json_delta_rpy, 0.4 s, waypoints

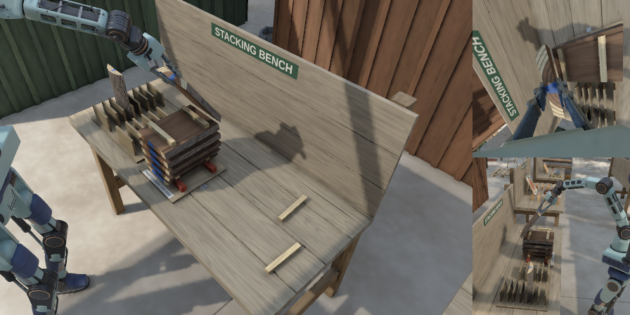R 687 172 452, 47 32 -82, -68 -47 -57, 23. Base. Camera 738 -978 1144, 11 72 -69, 99 -14 1

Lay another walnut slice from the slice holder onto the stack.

{"arm": {"position": {"x": -76.9, "y": -51.0, "z": -88.9}, "rotation": {"roll": 15.3, "pitch": -20.7, "yaw": -2.3}, "grip": 0.00}, "base": {"forward": 0.2, "left": 0.0, "turn_left": 0.0}}
